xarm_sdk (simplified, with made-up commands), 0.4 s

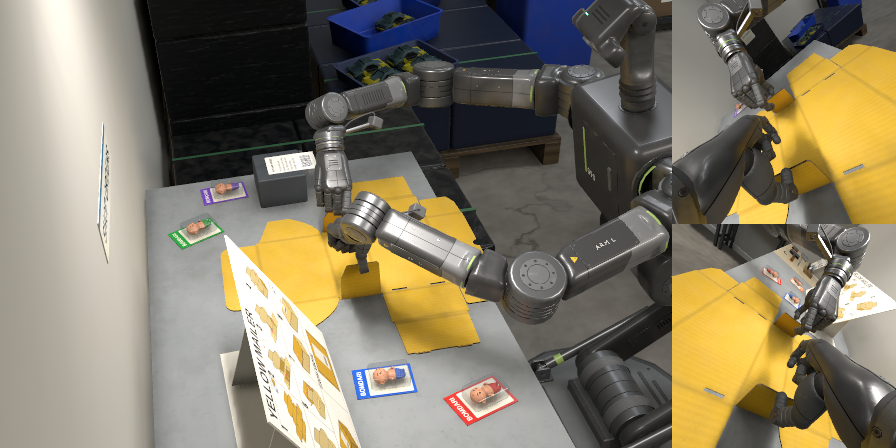R 605 -144 65, 1 8 -100, 9 99 9, 24, tips 16 22 105, 16 78 108, 6 44 74, -10 40 66, -21 39 60. L 606 14 65, 1 -9 -100, -8 99 -9, 24, tips 16 -22 105, 16 -78 108, 6 -44 74, -10 -40 66, -22 -39 60. Base. Camera 842 1309 1085, -12 -81 -58, -98 18 -5
right.set_servo_cartesian([604.8, -143.7, 65.0, 175.1, 0.3, 175.1])
right.set_gripper_position(213)
right.move_thumb(15.8, 21.7, 104.8)
right.move_index(16.1, 78.1, 107.8)
right.move_middle(6.3, 43.6, 74.1)
right.move_ring(-9.9, 40.2, 66.0)
right.move_little(-21.5, 39.2, 59.5)
left.set_servo_cartesian([605.6, 14.0, 65.2, -174.9, 0.3, -175.3])
left.set_gripper_position(213)
left.move_thumb(15.6, -21.8, 105.0)
left.move_index(15.8, -78.0, 107.9)
left.move_middle(6.1, -43.5, 74.4)
left.move_ring(-9.8, -40.0, 66.3)
left.move_little(-21.5, -39.1, 59.6)
base.move(0.0, 0.0, 0.0)

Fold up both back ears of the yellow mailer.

right.set_servo_cartesian([607.0, -125.9, 19.9, 160.8, -0.1, 175.1])
right.set_gripper_position(207)
right.move_thumb(16.0, 18.9, 106.9)
right.move_index(17.2, 69.7, 107.9)
right.move_middle(6.4, 43.6, 74.2)
right.move_ring(-10.0, 40.2, 66.1)
right.move_little(-21.2, 39.2, 59.6)
left.set_servo_cartesian([607.2, -4.9, 20.3, -160.5, -0.3, -175.3])
left.set_gripper_position(210)
left.move_thumb(16.4, -17.7, 106.8)
left.move_index(17.1, -69.7, 107.9)
left.move_middle(6.1, -43.8, 74.7)
left.move_ring(-9.8, -40.0, 66.6)
left.move_little(-21.0, -39.1, 59.3)
base.move(0.5, 0.0, 0.0)
